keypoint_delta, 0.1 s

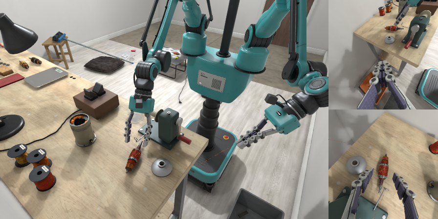R -99 547 497, -15 84 -52, -96 0 28, 60. L 254 469 415, -71 69 -12, -16 0 99, 0. Camera 1514, 1 63 78, 100 -1 0

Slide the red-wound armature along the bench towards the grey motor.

R499511497 L500500500
